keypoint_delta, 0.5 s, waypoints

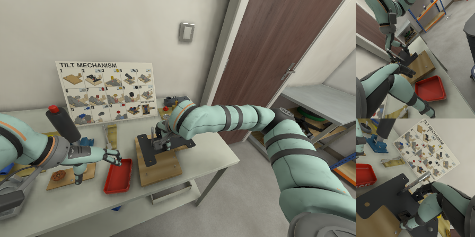R -13 352 287, 1 100 1, -51 0 86, 62, tips 12 1 105, 20 76 105, 6 75 105. L -178 353 160, 0 100 0, -81 0 -59, 81, tips 13 10 103, 18 -89 104, 3 -90 105. Base. Head -25 25. Camera 464, 8 64 76, 99 -12 0

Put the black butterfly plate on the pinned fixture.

R488499495511501532488500475t502540494i498478498m498481496 L500500500501500500499501502 B501500500
